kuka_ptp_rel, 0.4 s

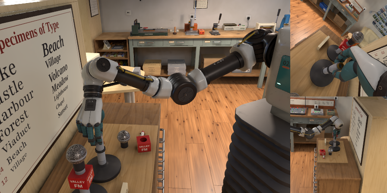R joints 62 9 57 40 -101 -57, 637 -217 152, 0 0 -100, 44 90 -1, 22, tips 15 25 125, 24 61 125, 6 63 125, -9 40 66, -21 39 60. Torso joints 433. Base. Camera 717 385 597, -35 -82 -45, -92 40 -3

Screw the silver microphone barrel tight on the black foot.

PTP_REL {A1 -8.97, A2 -2.10, A3 16.39, A4 -11.29, A5 5.44, A6 24.91}
GRIP(4.2)
SET_thumb({thumb_x 1.2, thumb_y 16.5, thumb_z -4.1})
SET_index({index_x -1.1, index_y -3.3, index_z -2.5})
SET_middle({middle_x 0.0, middle_y -8.4, middle_z -3.0})
SET_ring({ring_x -1.0, ring_y -0.1, ring_z -3.2})
SET_little({little_x -0.3, little_y 0.0, little_z -2.0})
